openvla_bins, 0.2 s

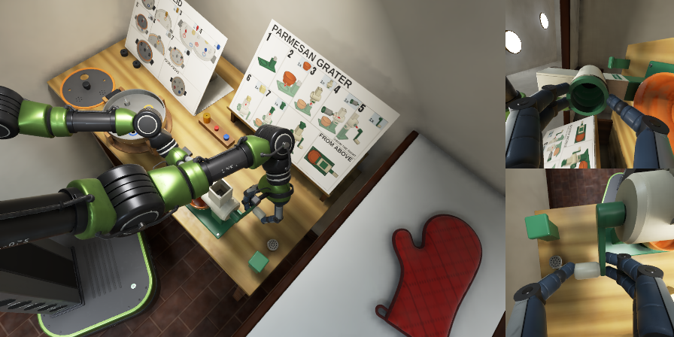R 13 120 887, -38 60 70, -69 -69 21, 39, tips 0 -29 144, 12 27 146, -12 27 146. L -128 50 877, 72 64 -26, -8 45 89, 50, tips 0 32 144, 12 -36 147, -12 -35 146. Camera 961, 10 -43 -90

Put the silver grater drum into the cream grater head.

127 127 128 128 128 128 73 128 106 136 128 147 134 128 147 134 128 129 128 128 128 128 71 128 128 128 128 128 128 128 128 128
